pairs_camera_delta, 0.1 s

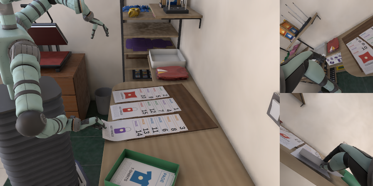R -179 173 1092, 70 52 50, 71 -58 -40, 0, tips 12 33 105, 14 44 106, 5 37 58. L -241 -345 1333, 0 87 49, -84 27 -47, 81, tips 13 10 103, 18 -89 104, 3 -90 105. Base. Camera 722, 0 -87 -49

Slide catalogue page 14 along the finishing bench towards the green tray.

R: position x=-2 y=-1 z=-1 thumb thumb_x=+0 thumb_y=+0 thumb_z=+0 index index_x=+0 index_y=+0 index_z=+0 middle middle_x=+0 middle_y=+0 middle_z=+1 | L: position x=+0 y=+0 z=+0 | base forward=+0 left=+0 turn_left=+0.0
